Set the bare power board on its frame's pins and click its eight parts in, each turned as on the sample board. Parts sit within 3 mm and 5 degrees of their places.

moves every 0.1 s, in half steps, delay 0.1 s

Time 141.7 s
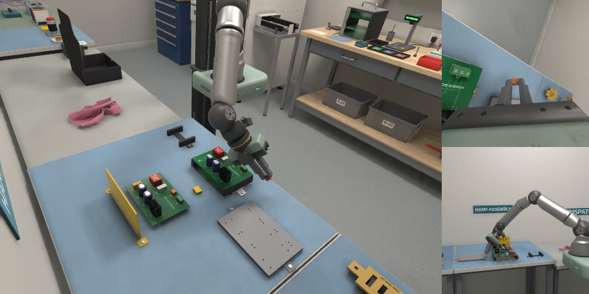C537 R546641405564575485572434479014e510540485

R430496570583524511500
R432500568581520522500
R437510564576518528500
R447520555566514530500
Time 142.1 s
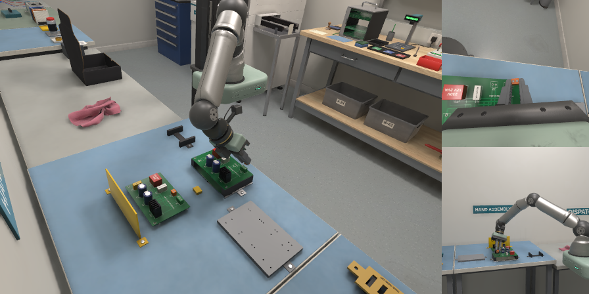C537 R528640422557578525567475430014e511544483

R468528532539508520500
R489534511
R498522502502500502500
R500508500
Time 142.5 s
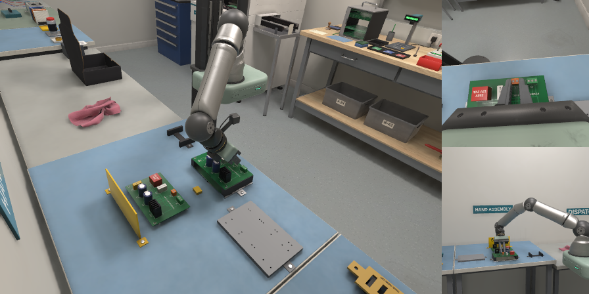C537 R522646428549577541564500423014e512553479

hold
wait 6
R502502500
R502504500
R502506500
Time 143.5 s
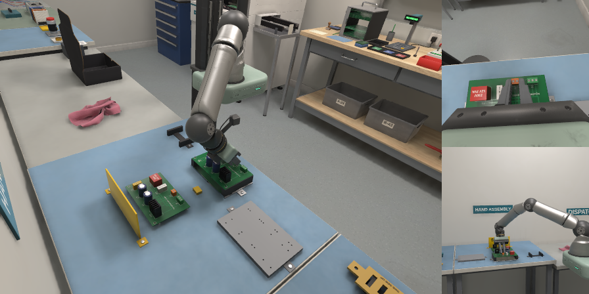C537 R523646428549577541564500423014e512553478

R500508500
R500508500
R500506500
R500504500
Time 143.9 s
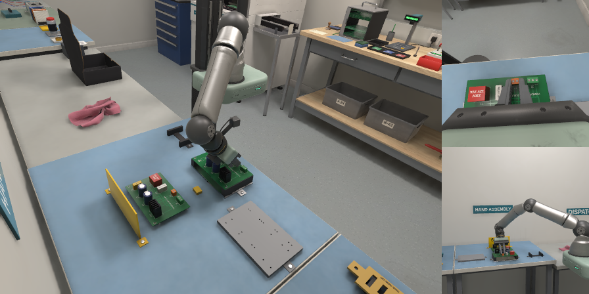C537 R523647428549577541564500423014e512554478

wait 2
R500508500
R502514502
R502516502
R504520504
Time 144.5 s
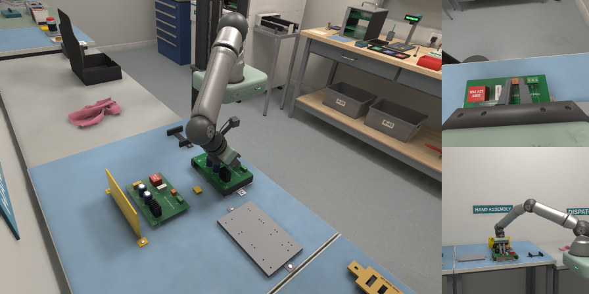C537 R523648428550576541564500423014e512555478

R504520504
R504522504
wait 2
R502512502
R500504500500500502510
R500502500500500502507
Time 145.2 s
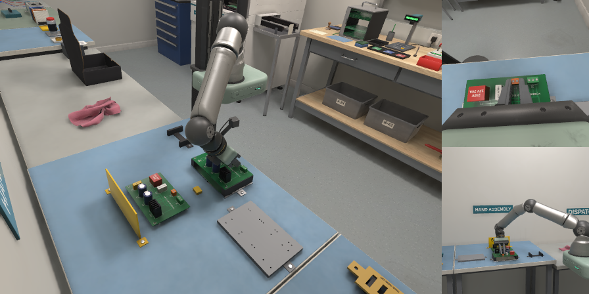C537 R523648428550576542564500423014e512555478

hold
hold
R498496498
R496488496
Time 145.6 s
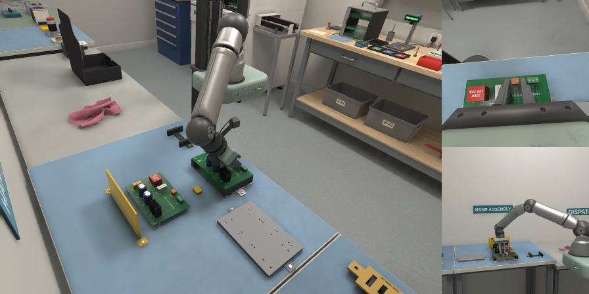C537 R523648428549577542564501423021e512555478

R492480494
R492474492
R492472492
R494482496
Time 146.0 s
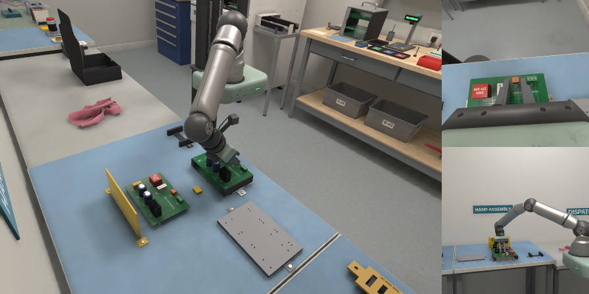C537 R522645427549577542564501423021e511554478

hold
hold
hold
R494476494498500502500
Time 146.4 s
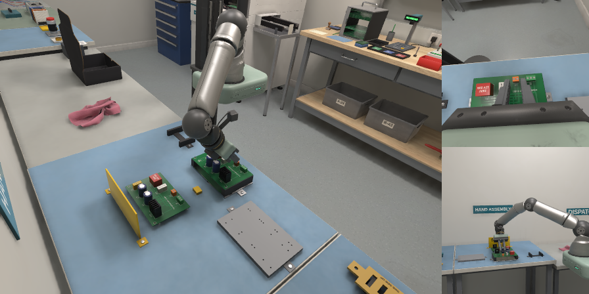C537 R521642426549577542564501423021e511553479

R485452487496500504500
R471446476485502519500
R460456468474502535517
R458472466468502546500
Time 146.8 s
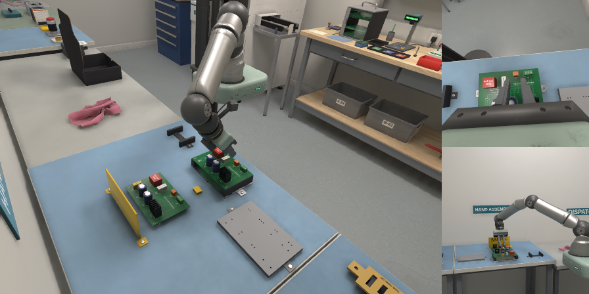C537 R516633422541584535563501423021e511548481

R458494464467502548500
R458510464464502546500
R458518466464502546500
R458528466462504546500
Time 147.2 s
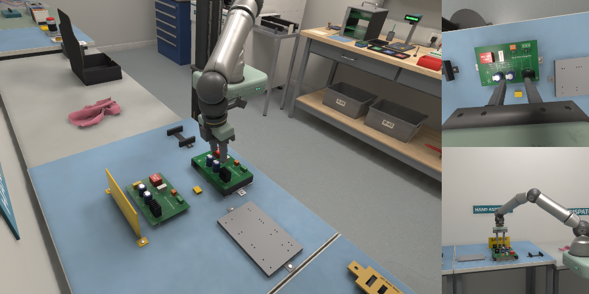C537 R507631414509599510562502421038e522537487

R458542464462504546500
R458560466464504546500
R462576468466502542500
R475576479476502529500
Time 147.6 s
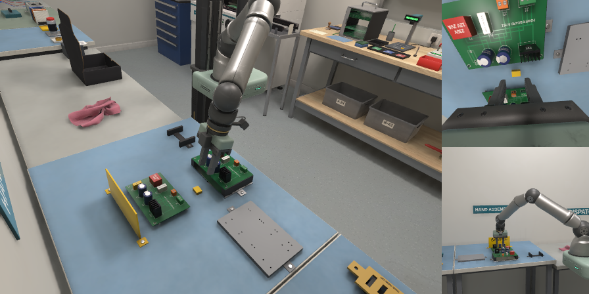C537 R498640408479597486559501419038e535537490

R485562491487500517500
R494538496
hold
hold
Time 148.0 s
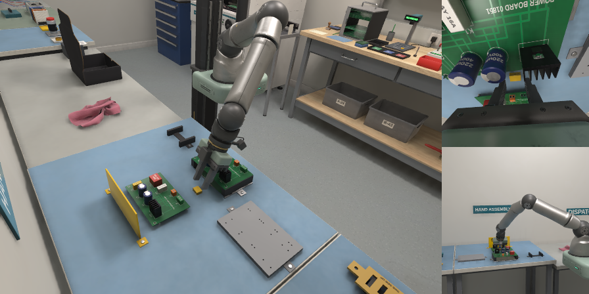C537 R495652405466591475559500419038e543546487

hold
hold
R496512498
R492522496
R492524494
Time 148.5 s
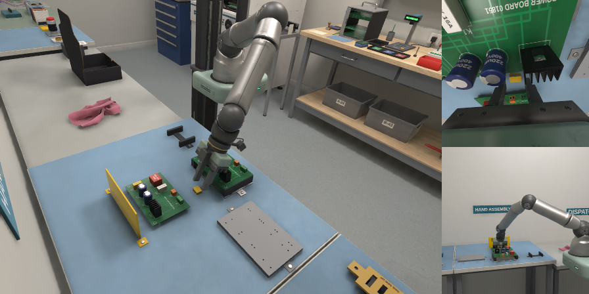C537 R494654404466591475559500419038e542547486

R494518496
R496512496
R498508498
hold
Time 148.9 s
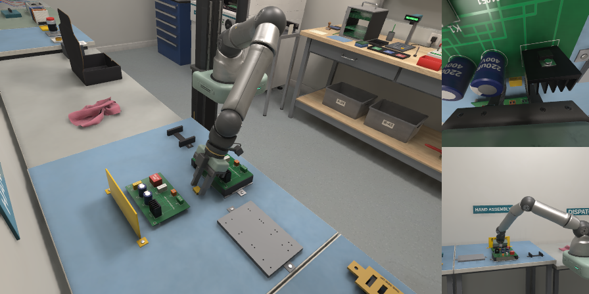C537 R493657404466591475559500419038e541550484

hold
R500500500500500500462
hold
hold
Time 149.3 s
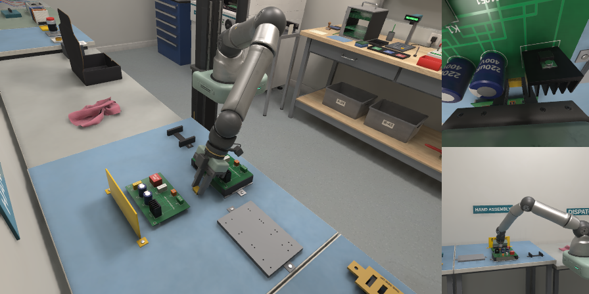C537 R493658403466591475559500419025e541550484

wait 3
R500476500
R496454504500498500500
R472458530500488500500
R445474557500480500500
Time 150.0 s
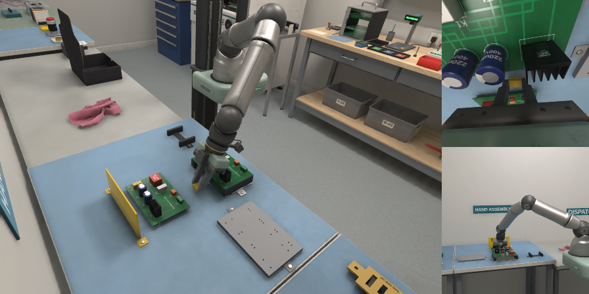C537 R493654403466591475559500419025e541546486

R430490572500476498500
R430504576502472500500
R434514572500474500500
R441520563500476500500
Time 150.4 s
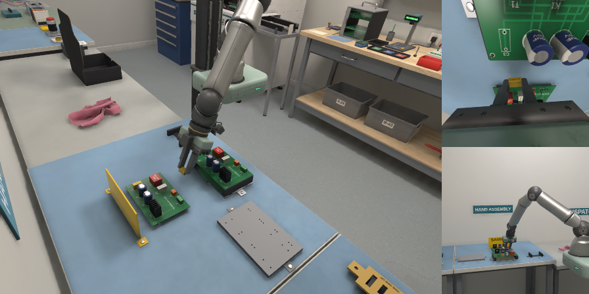C537 R479650418471591469573500432025e525532492

R456526546500484500500
R475530525500490500500
R491526511
R496518504
